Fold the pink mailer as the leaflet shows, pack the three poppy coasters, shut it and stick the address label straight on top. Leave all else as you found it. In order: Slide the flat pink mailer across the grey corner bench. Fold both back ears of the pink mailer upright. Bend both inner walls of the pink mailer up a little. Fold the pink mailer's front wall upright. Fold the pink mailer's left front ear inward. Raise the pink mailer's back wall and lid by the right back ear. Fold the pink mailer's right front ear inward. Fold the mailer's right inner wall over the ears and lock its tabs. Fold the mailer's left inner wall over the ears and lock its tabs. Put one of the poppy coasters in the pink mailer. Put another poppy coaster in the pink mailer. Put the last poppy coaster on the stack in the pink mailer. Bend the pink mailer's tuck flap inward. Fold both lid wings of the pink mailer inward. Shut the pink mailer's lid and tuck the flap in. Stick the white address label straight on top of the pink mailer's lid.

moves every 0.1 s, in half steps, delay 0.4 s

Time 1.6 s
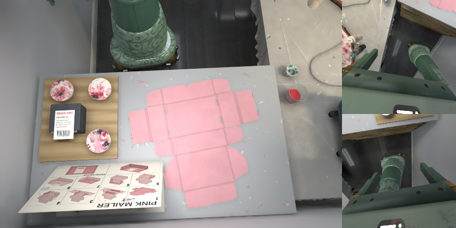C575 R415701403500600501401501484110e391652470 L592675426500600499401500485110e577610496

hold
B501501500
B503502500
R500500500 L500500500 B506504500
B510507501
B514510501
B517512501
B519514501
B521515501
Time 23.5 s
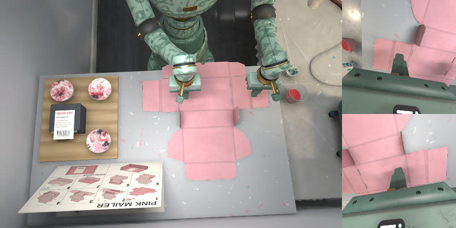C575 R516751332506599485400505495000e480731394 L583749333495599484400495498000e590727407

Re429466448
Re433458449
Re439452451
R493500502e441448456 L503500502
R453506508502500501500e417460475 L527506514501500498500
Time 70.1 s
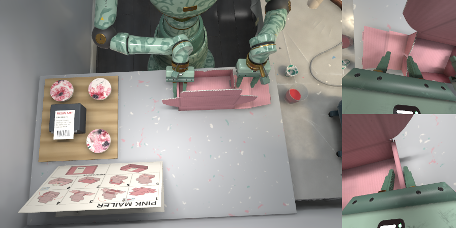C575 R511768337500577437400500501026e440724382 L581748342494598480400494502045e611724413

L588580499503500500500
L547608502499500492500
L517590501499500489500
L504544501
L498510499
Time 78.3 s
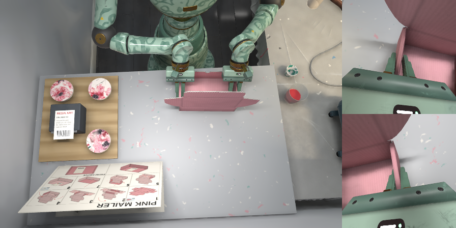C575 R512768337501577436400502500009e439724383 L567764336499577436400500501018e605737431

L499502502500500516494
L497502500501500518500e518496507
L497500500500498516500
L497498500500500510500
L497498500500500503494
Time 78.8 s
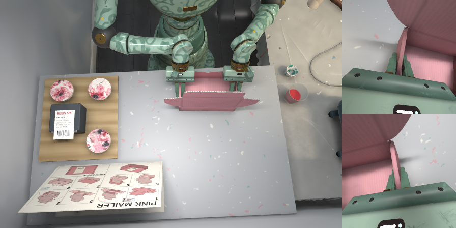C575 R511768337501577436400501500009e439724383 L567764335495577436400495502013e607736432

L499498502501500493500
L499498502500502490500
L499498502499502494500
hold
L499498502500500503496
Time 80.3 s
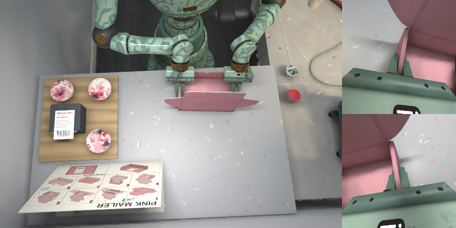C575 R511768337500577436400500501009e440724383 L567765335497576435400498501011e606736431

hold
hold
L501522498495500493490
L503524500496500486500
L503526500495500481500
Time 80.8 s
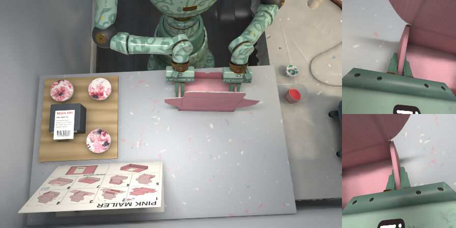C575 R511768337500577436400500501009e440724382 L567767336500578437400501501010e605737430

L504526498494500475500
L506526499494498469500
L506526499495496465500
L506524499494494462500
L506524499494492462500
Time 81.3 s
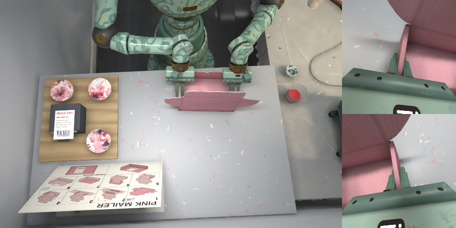C575 R511768337500577436400500501009e439724382 L567767336502578437400504503010e604737430

L506524499494492462500
L506524499495490465500
L506524499494490469500
hold
hold
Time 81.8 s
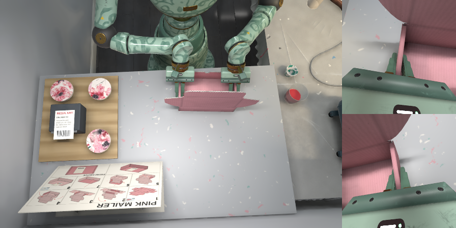C575 R511768337500577436400500501009e439724382 L568767336508577436401515506015e603737429

L503526500495490481497
L503526500495490483500
L501526498496490489500
L501526498496490492509
hold
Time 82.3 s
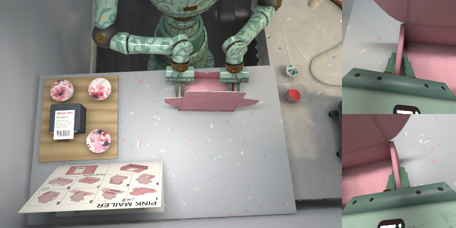C575 R511768337500577436400500501009e439724382 L568767336512576436402521506018e602737429

L498528499495496493509
hold
L498526499495496496500
R497508500499500502540 L498526499495496496519
R497508500499500502540
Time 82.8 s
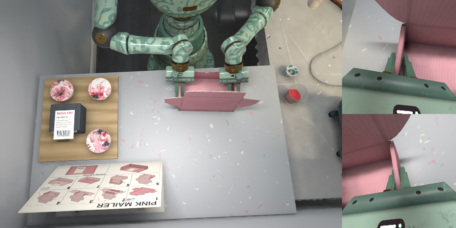C575 R511768337500577436400500501009e439724382 L568767336515576437403522503021e600738429

R497508500500500500540 L498526499
R497508500498500499540
R498508499497500500540
R497508500499500502529
hold
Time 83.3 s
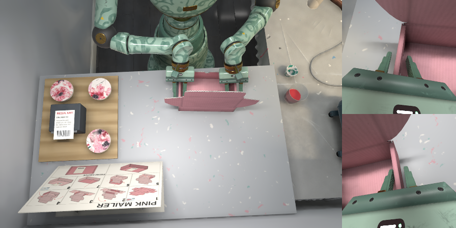C575 R511768337500577436400500501050e439724382 L569768336516576437403523503040e600738429

hold
R499502502502498501500 L498518499496496499500e503498502
R500474510520500501500 L498492506512494507500e493498489
R498440519540502498500e507480478 L498458512527492514500e473498476
R497418526550500499500e512468466 L499426514536494519500e454494461
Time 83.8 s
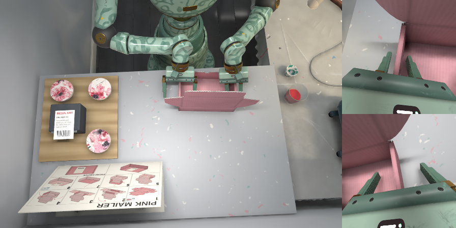C575 R511768337499577436400500501110e440724383 L569768336516576437403523503040e600738429

R493416528548500500500e510456462 L497416520538496520500e439488451
R471438520536500500500e486460473 L504426521533496516500e436488455
R446462513523500500500e457468489 L512436517528496512500e448484459
R433476510516500500500e442474500 L516442518525498510500e489474456
R424482509511502499500e432478512 L530438516519500505500e583448454
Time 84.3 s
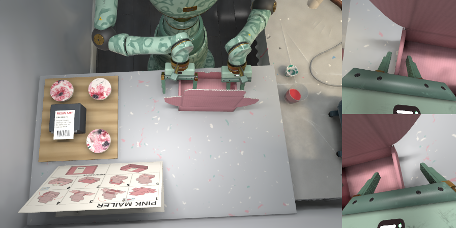C575 R510755341500592461400500501110e441718376 L568758339508590457401510504040e591736420

R413490507507502501500e422482525 L553436517513500500500e653416458
R403494507504500501500e413484538 L568434524513498500500e668392472
R390496507504500501500e406480551 L574424529513498500500e651374487
R379496508e403474561 L567426528513498500500e618380499
R374498507e403466571 L542456518e564428503
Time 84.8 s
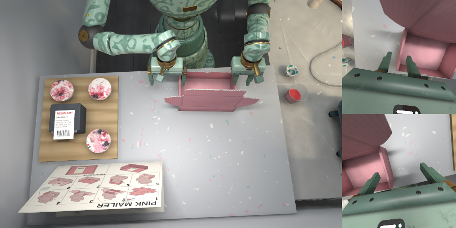C575 R497747344500597477400501502110e430712376 L571742343499597476400500503040e592730411

R374502504e407458575 Le520476503
R377504504
R375504506
R378504505
R394512505
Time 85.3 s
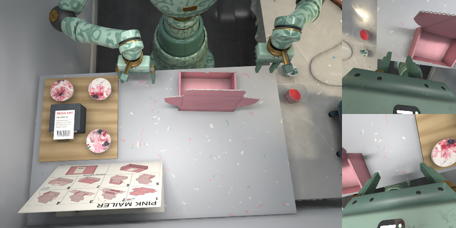C575 R463746346501598479400501502110e399703395 L587725349500599486400500502040e626703408

R426538503
R462552500
R486534502
R499510502
hold
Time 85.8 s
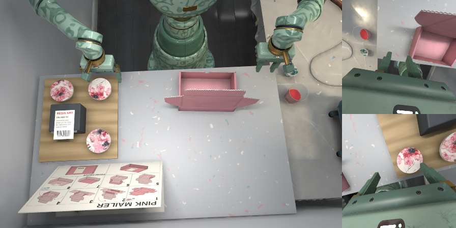C575 R435747347500598479400501502110e385685410 L587725349500599486400500502040e626703408

hold
hold
hold
R499498502 L502498501
hold
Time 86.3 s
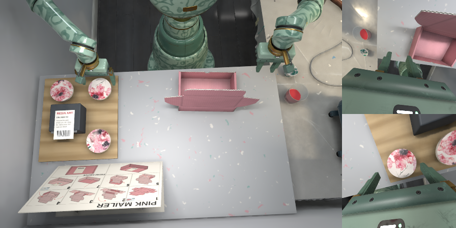C575 R430754347500598479400500502110e384684412 L587725348500599486400500502040e626703408

R500500503
hold
hold
R492516497
R488530493
R491536493 L500500500
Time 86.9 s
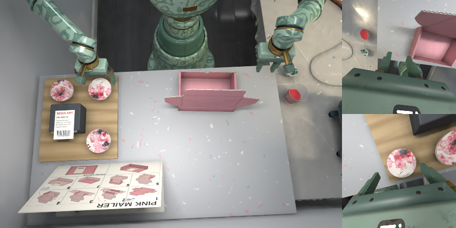C575 R430754347500598479400500502110e384684412 L587725349500599486400500502040e626703408

R495532496
R500530500
R499526502
R500516500
hold
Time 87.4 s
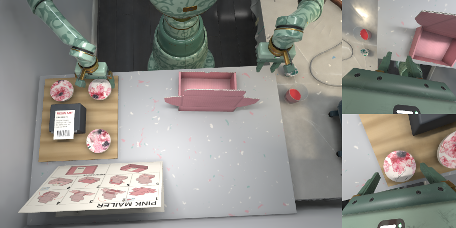C575 R428761346500598479400501502110e385688412 L587725348500599486400500502040e626703408

hold
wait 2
R499500502500500500460
R499500502500500500460
R502500501500500500460
R502500501500500500490
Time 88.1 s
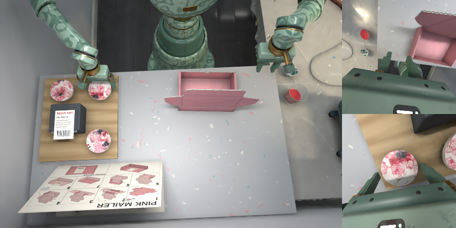C575 R428765346500598479400500502110e385690412 L587725348500599486400500502040e626703408

R500500500500500500490
R500500500500500500490
R500492500
R499460502
R502426501
R522410502
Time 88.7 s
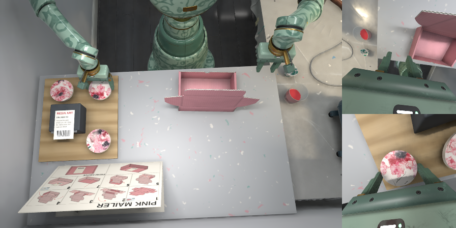C575 R428765346500598479400500502094e385690412 L587725348500599486400500502040e626703408

R546416500
R582448499
R615480497
R632494495
R636496496
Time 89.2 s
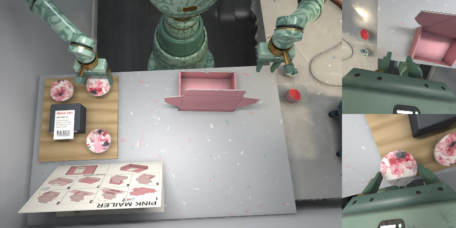C575 R432748346500598479400500502094e384684411 L587725349500599486400500502040e626703408

R635498497
R635500497e603548421
R635500497e610536426
R633498496e612522433
R633498496e616512441
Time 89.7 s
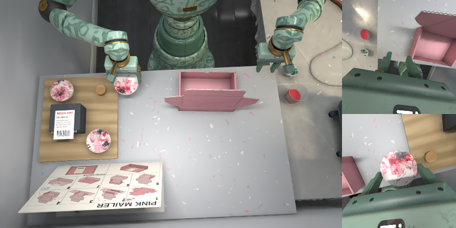C575 R466745345499598479400500502094e404705391 L587725348500599486400500502040e626703408

R635498497e619508449
R635498497e622504462
R632498498e624502473
R632498498e624498486
R628504497e622498497
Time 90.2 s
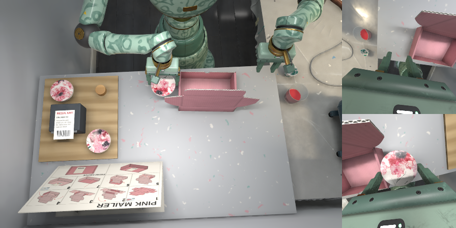C575 R502746344499598480400500502094e435711373 L587725348500599486400500502040e626703408

R597526498
R561546500
R526536500
R506514499
R499504502
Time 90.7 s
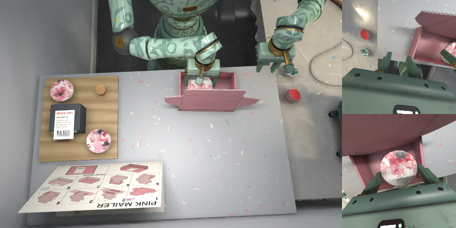C575 R535748343499598480400499502094e467711370 L588725348500599486400500502040e626703408

hold
hold
hold
hold
R497498500
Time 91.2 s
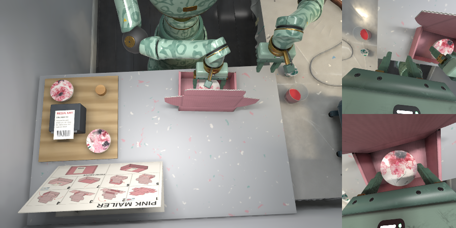C575 R539752343500598479400500502094e470713372 L587725348500599486400500502040e626703408

hold
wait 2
R501532498
R504566498
R503578500
R502572501
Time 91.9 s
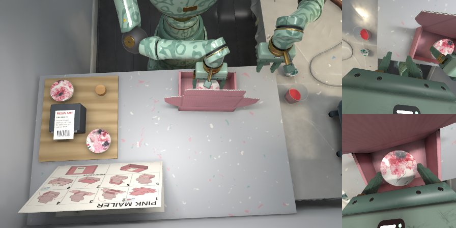C575 R539752343500598480400500502094e470713372 L587725348500599486400500502040e626703408

R499558502
R499542502
R499522502
hold
hold
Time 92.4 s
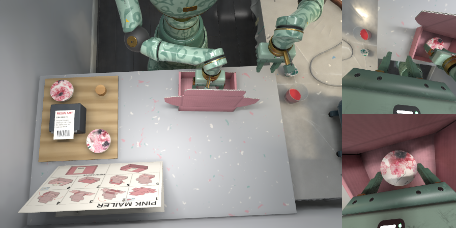C575 R539770342500598480400500502094e471719377 L587725348500599486400500502040e626703408

R500506503500500500516
hold
hold
hold
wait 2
R497492500
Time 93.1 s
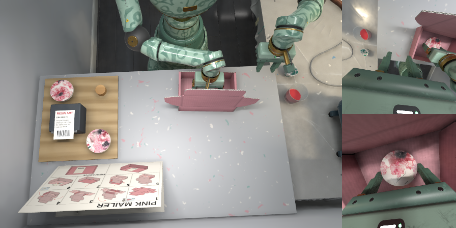C575 R539772342500598479400500502094e471720377 L587725349500599486400500502040e626703408

R500460500
R500422500
R499406502
R493406502500498500500
R465420503499496502500
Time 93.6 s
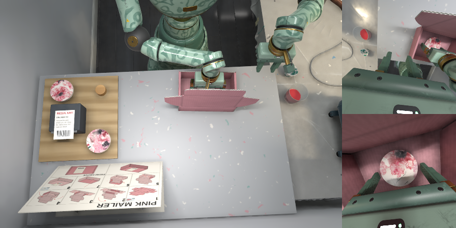C575 R539772342500598479400500502110e471719377 L587725348500599486400500502040e626703408

R429438502498492503500
R396464502496488505500
R379486504496486505500
R374498504495486506500
R373500506495486506500e380506529
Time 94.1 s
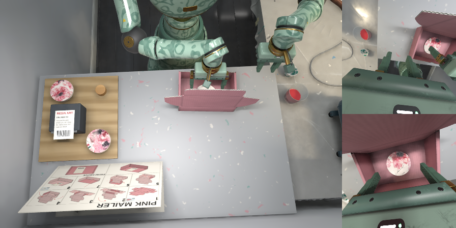C575 R534749343500598478400500499110e463713371 L588725348500599486400500502040e626703408

R373498506495486506500e382504542
R372500503496486505500e383498550
R373500493496486505500e388490557
R375500480496486505500e399484560
R390498456499486502500e422480550
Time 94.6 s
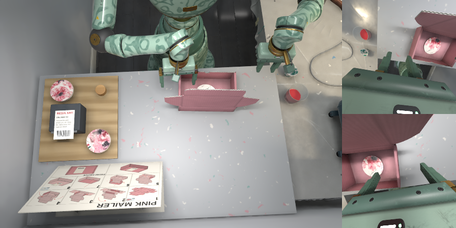C575 R502746343500596473401496486110e432714376 L587725348500599486400500502040e626703408

R404500431500486500500
R412500415500486497500
R416500410500486497500
R417500408500486497500
R417498408500486497500
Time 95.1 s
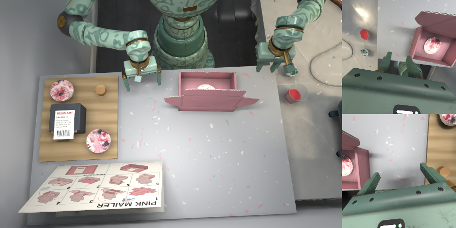C575 R471745337502595470404494473110e408710390 L587725349500599486400500502040e626703408

R418498407500488497500
R420500408501488496500
R420502411501488496500
R425510417500488497500
R449534442498490499500
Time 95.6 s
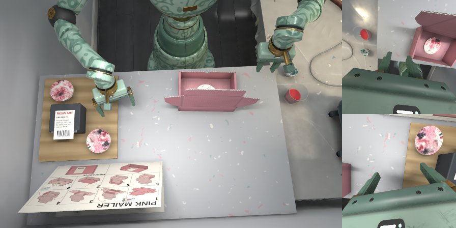C575 R448746312509595471408497461110e407706388 L587725348500599486400500502040e626703408

R475554470
R493540489
hold
hold
hold
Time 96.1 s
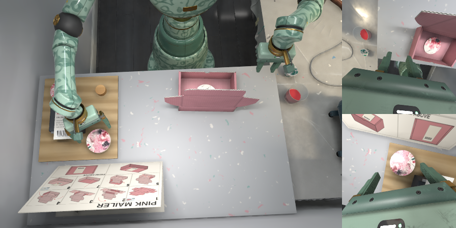C575 R430750293515595474412501452110e415703379 L587725348500599486400500502040e626703408

hold
hold
R503500500
hold
hold
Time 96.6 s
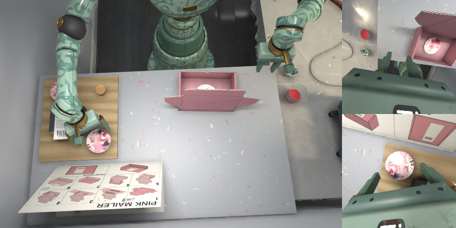C575 R429755292515595473412500452110e417704378 L587725348500599486400500502040e626703408

hold
R500514500
R500530497
R500534497
R501530498
R500528500
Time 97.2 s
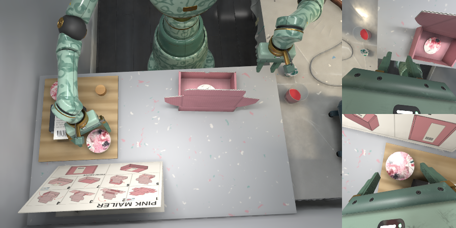C575 R430756291515595473412500452110e417705378 L587725348500599486400500502040e626703408

R499524502
R500514503
R502504501
hold
hold
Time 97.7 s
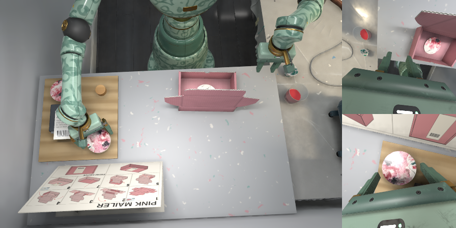C575 R430764291515595473412500452110e420706378 L587725348500599486400500502040e626703408

R500498500500500500460
R500498500500500500460
R499500502500500500460
R499500502500500500490
R499500502500500500490
R500500500500500500490
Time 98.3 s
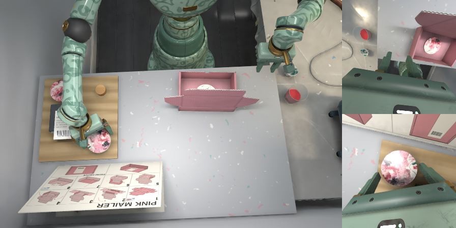C575 R430765291515595473412500452095e420707378 L587725348500599486400500502040e626703408

R500480500
R502444501
R505414507
R512406517500502500500
R533426539499506502500
R560460569499510502500
R579486591500512503500
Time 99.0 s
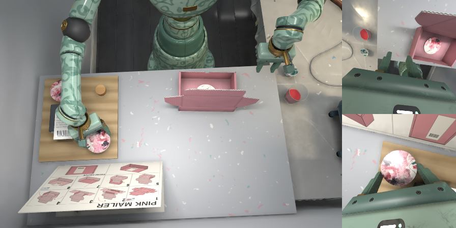C575 R430758291515595473412500452094e417705378 L587725348500599486400500502040e626703408

R584496597500512503500
R586500597500512503500
R588502598500514503500e493514518
R585502598500514503500e503516510
R585500598500512503500e511514499
